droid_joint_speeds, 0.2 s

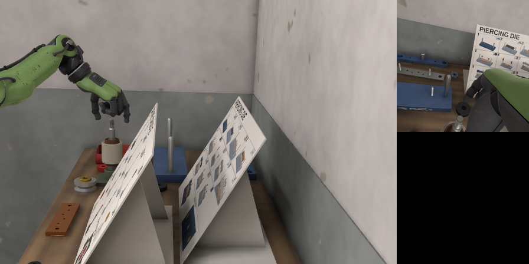R joints -1 33 115 -87 87, 473 -379 188, 33 11 -94, 32 -95 0, 46, tips 15 5 125, 16 89 126, 6 43 74, -10 40 66. Torso joints 886. Base. Camera -557 -1371 518, 80 55 -25, 57 -82 3

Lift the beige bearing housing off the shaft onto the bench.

[-0.20, -0.11, -0.42, 0.78, -0.25, 0.52, 0.000, 0.000, 0.000, 0.000, 0.000, 0.000, 0.000, 0.000, 0.000, 0.000, 0.000, 0.000, 0.000, 0.000, 0.000, 0.00]
